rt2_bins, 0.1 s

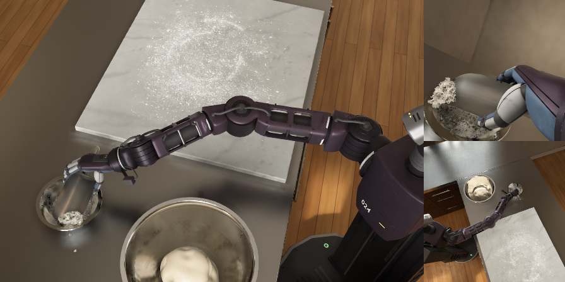R 738 -445 83, 58 2 -81, 65 -61 45, 59, tips 12 3 104, 17 77 105, 3 72 105, -10 70 102, -23 72 92. Camera 816 290 1229, -32 -49 -81, -86 50 4

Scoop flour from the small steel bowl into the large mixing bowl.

0 127 127 134 136 124 127 114 128 128 128 128 128 128 128 128 128 128 128 128 128 128 128
